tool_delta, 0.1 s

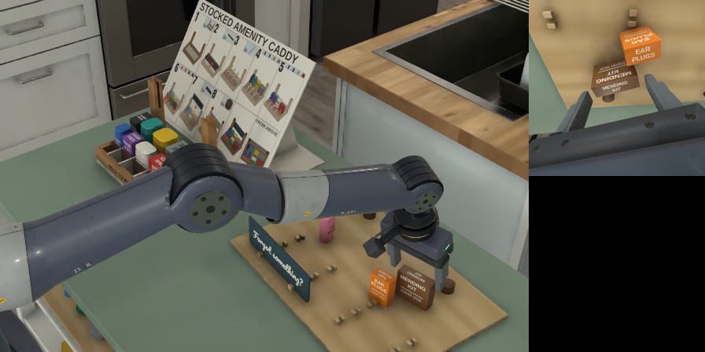R 266 885 949, 17 97 19, -75 0 67, 79. Base. Camera 963, 0 59 81, 100 0 0

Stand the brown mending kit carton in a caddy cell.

R504500514500500500500 B500500500
